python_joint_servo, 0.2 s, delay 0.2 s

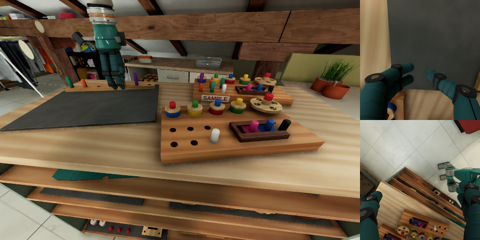R joints 94 89 -50 117 115 -106 -112, 360 -295 335, 0 1 -100, -98 21 0, 126, tips 0 -75 146, 12 74 147, -12 74 147. L joints 32 114 -45 119 -78 60 73, 304 476 104, -2 0 -100, 62 79 -1, 20, tips 0 19 145, 12 -18 146, -12 -18 146. Torso joints 472. Base. Head 46 36. Camera 169 63 238, 56 58 -59, 72 -70 0
right.servo_j([1.635, 1.552, -0.878, 2.042, 2.013, -1.855, -1.956])
right.gripper.move(0.126)
right.move_thumb(0.000, -0.075, 0.146)
right.move_index(0.012, 0.074, 0.147)
right.move_middle(-0.012, 0.074, 0.147)
left.servo_j([0.553, 1.993, -0.778, 2.071, -1.363, 1.056, 1.272])
left.gripper.move(0.020)
left.move_thumb(0.000, 0.019, 0.145)
left.move_index(0.012, -0.018, 0.146)
left.move_middle(-0.012, -0.018, 0.146)
torso.move(0.472)
base.move(0.000, 0.000, 0.000)
head.move(0.800, 0.627)

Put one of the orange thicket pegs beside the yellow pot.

right.servo_j([1.636, 1.552, -0.878, 2.042, 2.013, -1.856, -1.956])
left.servo_j([0.499, 2.089, -0.925, 1.835, -1.143, 0.936, 0.854])
head.move(0.798, 0.626)
